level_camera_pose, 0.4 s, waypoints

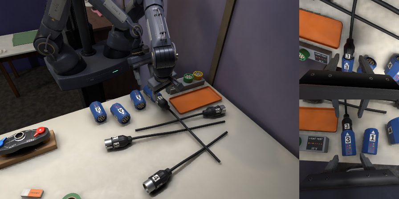R -13 572 773, 26 89 -38, -83 0 -56, 63. L 55 562 655, 3 96 27, -82 17 -55, 57. Camera 646, 0 67 74, 100 -1 0
R497643443526589462417500444063 L514641414503596527418517445057

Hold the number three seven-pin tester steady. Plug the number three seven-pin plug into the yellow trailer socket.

R498646442 L514644415
